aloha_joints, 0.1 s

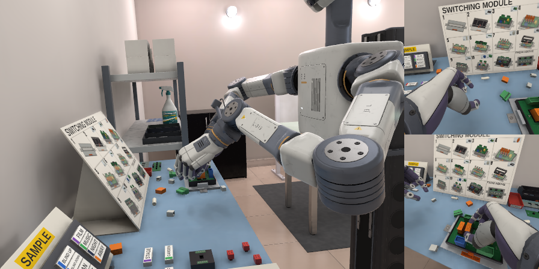R joints 78 67 -106 129 25 -32 107, 468 -131 55, 3 60 -80, 100 1 4, 12, tips 16 28 123, 17 66 125, 7 45 63, -10 43 56, -22 42 51. L joints 57 43 -68 126 31 -77 102, 515 65 98, 13 -48 -87, -97 -26 0, 19, tips 15 -23 124, 15 -71 125, 6 -43 74, -10 -40 65, -22 -39 59. Torso joints 634. Base. Camera 560 860 351, -11 -98 -18, -99 12 -6
[0.988, 0.754, -1.180, 2.206, 0.536, -1.340, 1.778, 0.20, 0.015, -0.023, 0.124, 0.015, -0.071, 0.125, 0.006, -0.043, 0.074, -0.010, -0.040, 0.065, -0.022, -0.039, 0.059, 1.370, 1.166, -1.847, 2.250, 0.435, -0.562, 1.871, 0.12, 0.016, 0.028, 0.123, 0.017, 0.066, 0.125, 0.007, 0.045, 0.063, -0.010, 0.043, 0.056, -0.022, 0.042, 0.051, 0.634, 0.000, 0.000, 0.000]

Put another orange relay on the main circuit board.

[0.988, 0.755, -1.180, 2.206, 0.535, -1.340, 1.778, 0.20, 0.015, -0.023, 0.124, 0.015, -0.070, 0.125, 0.006, -0.044, 0.074, -0.010, -0.040, 0.066, -0.021, -0.039, 0.059, 1.380, 1.168, -1.847, 2.255, 0.450, -0.565, 1.864, 0.30, 0.016, 0.015, 0.125, 0.016, 0.075, 0.126, 0.007, 0.045, 0.063, -0.010, 0.043, 0.056, -0.022, 0.042, 0.051, 0.634, 0.000, 0.000, 0.000]
